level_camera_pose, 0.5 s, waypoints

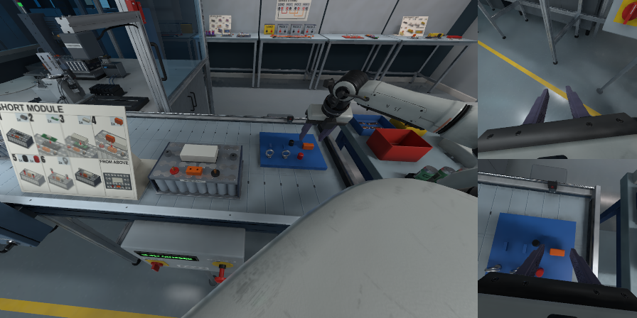R 298 401 529, 3 93 37, 99 1 -10, 66. L -386 745 -160, -38 77 52, 81 0 59, 44. Base. Head -36 45. Camera 1330, 0 71 71, 100 0 0
R574600382503593537599501490066 L403686210462577552581500559044 B500500500 E500500

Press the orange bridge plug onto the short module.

R575601382503593537600500490066
